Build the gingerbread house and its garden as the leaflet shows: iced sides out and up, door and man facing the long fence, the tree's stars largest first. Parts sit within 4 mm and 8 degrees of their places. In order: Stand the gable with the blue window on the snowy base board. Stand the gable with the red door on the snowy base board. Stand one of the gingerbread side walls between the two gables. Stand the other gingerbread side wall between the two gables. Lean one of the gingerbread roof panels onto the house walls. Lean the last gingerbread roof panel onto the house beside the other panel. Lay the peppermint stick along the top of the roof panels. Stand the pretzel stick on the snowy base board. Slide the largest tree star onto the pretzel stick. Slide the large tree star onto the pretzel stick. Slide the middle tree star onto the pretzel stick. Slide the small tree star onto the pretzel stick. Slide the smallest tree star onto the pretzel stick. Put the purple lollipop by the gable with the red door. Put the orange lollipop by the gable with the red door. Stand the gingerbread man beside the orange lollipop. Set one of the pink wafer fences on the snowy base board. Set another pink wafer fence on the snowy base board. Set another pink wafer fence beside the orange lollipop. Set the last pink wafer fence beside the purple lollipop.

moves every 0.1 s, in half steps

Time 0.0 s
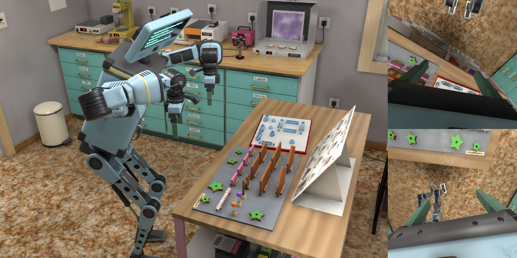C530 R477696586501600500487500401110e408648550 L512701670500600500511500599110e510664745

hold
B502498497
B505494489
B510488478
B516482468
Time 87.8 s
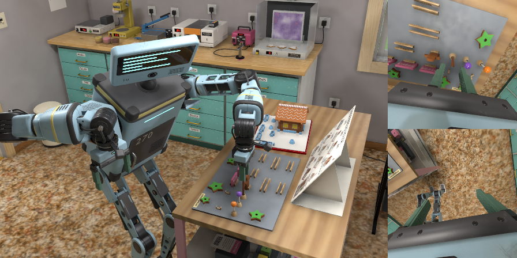C530 R426696505500600499434500425110e349648515 L539730552500600500459500409034e550665627

L500516500
L500530500
L497538499e500512494
L497536499
L500528500
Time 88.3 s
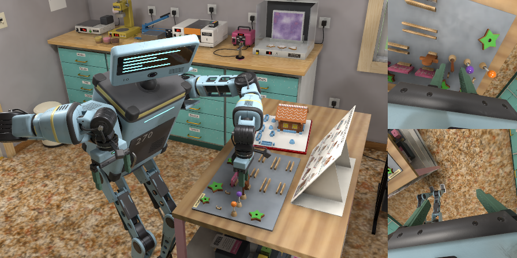C530 R426696505500600499434500425110e349648515 L539738552500600500459500409034e550668626

L501520502498500501500
L500510500
hold
hold
L500500500500500500466
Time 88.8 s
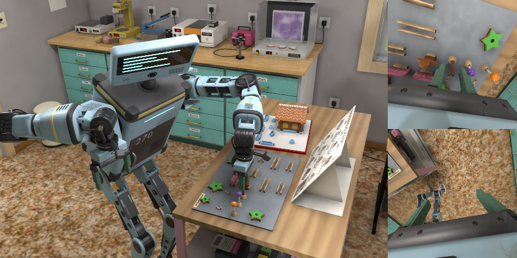C530 R426696505500600499434500425110e349648515 L539741552500600499459499409034e550670626

hold
hold
hold
hold
hold
L500492500
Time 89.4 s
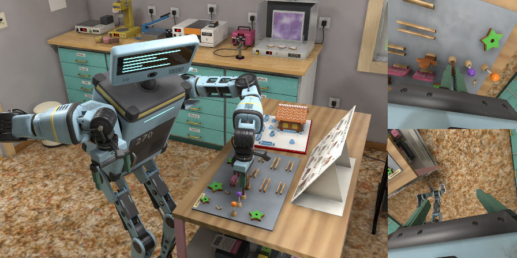C530 R426696505500600499434500425110e349648515 L539741552500600499459499409007e550670626

L500486500
L500476500
L500466500
L501452502
L506440509
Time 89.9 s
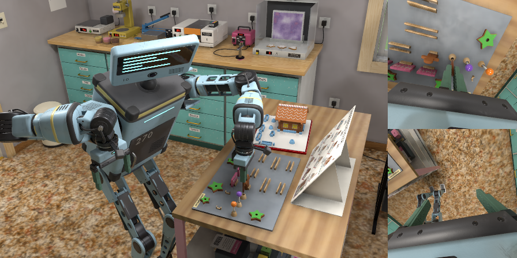C530 R426696505500600499434500425110e349648515 L539733552500600499459499409007e550666627

L518430523
L531426544
L545444564502498499500
L555466577
L560486583501498502500e525492587
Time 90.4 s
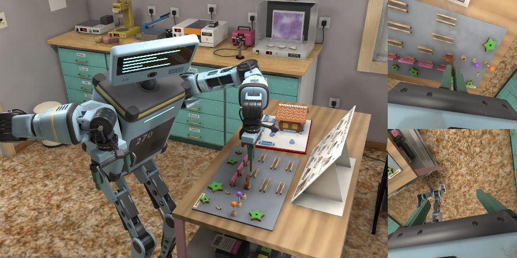C530 R426696505501600499434500425110e349648515 L549717565500600499460499408007e555659642

L562500587501498502500e521498584
L562508587502498499500
L561512585502498499500
L561514585500496500500
L561514585
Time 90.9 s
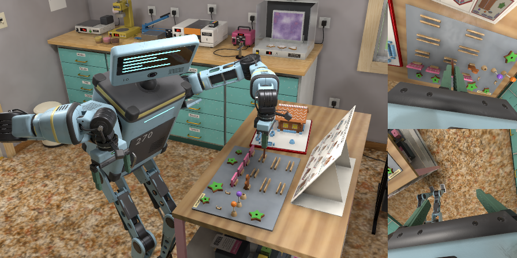C530 R426696505501600499434500425110e349648515 L566719589500600499462499407007e559661666

L561514585502498499500
L561514585502498499500e496514571
L561514585e493512568
L561512585500498500500
L561512585
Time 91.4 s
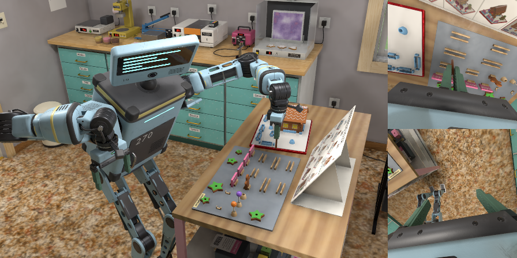C530 R426696505501600499434500425110e349648515 L583722613500600499464499407007e559666686

L561514585502498499500
L561514585
L560512583502498499500
L559512582
L556514579500496500500e489510531
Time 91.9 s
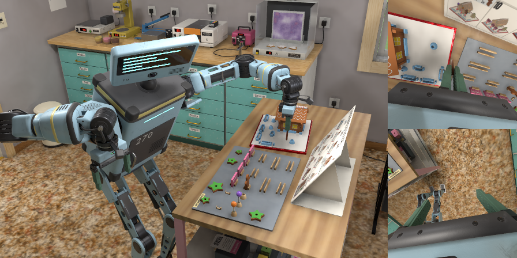C530 R426696505501600499434500425110e349648515 L599726636500600500465500406007e556672699

L550516568e490506523
L540516555
L525520535
L514522518
L506516509
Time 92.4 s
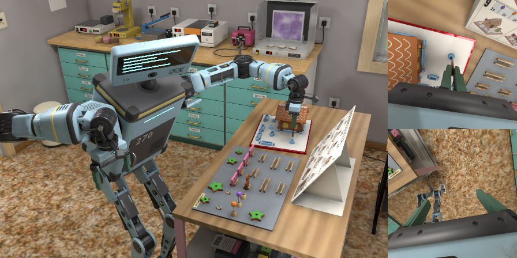C530 R426696505500600499434500425110e349648515 L609731649500600500467500406007e554675703

hold
hold
L499500498
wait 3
L500502500
L498506501
